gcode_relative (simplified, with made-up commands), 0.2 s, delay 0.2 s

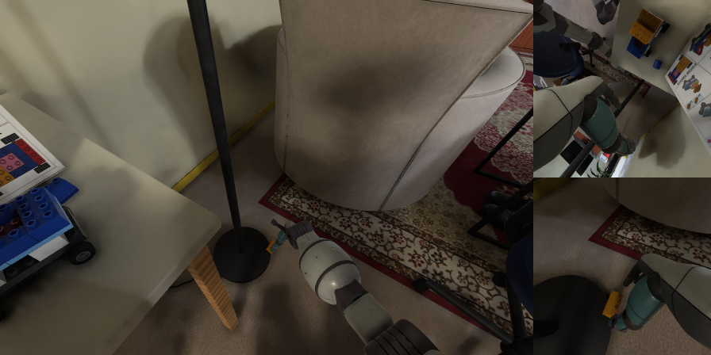R 793 -108 67, -5 47 -88, 79 -51 -32, 50, tips 22 10 153, 21 106 155, 8 54 93. L 613 270 1044, 90 -3 -44, 36 63 69, 53, tips 22 -8 153, 21 -108 154, 9 -54 93. Base. Head -6 49. Camera 309 -8 1058, 66 -7 -75, -10 -99 0

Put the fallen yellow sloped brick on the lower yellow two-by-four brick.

T2 G91 G1 X0.0 Y0.0 Z0.0 A0.0 B0.0 C0.0 S53.4
